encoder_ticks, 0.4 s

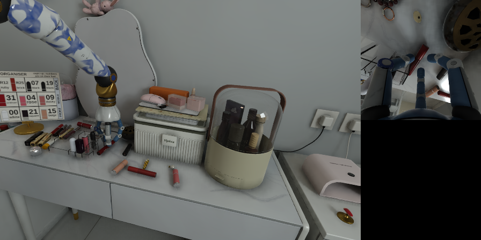R joints 7 55 22 79 -24 51 78, 609 61 34, -1 -1 -100, 56 -83 0, 31, tips 0 -24 147, 20 12 146, -20 12 147. Torso joints 502. Base. Camera 370 -594 419, 63 67 -39, 75 -65 9
2131,2677,2303,2948,1771,2628,2931,31,0,-24,147,20,12,146,-20,12,147,502,0,0,2048

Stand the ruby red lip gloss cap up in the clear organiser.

2124,2701,2291,2952,1764,2595,2937,31,0,-23,147,20,12,146,-20,12,147,502,0,0,2048
